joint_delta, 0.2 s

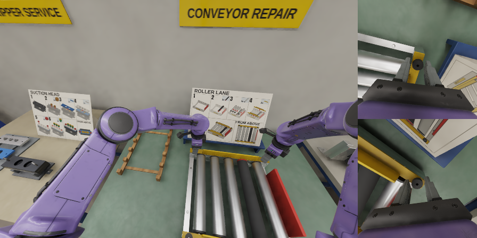R joints 136 17 -21 97 15 -42 120, 472 -451 97, 0 0 -100, 66 -76 0, 38. L joints 108 -9 51 68 -33 -72 -12, 514 -73 96, 0 0 -100, 100 -4 0, 38. Torso joints 767. Base. Camera 132 3 688, 72 3 -69, 4 -100 0

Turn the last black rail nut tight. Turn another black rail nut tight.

R520555536500380498265500 L520483470500536520664500
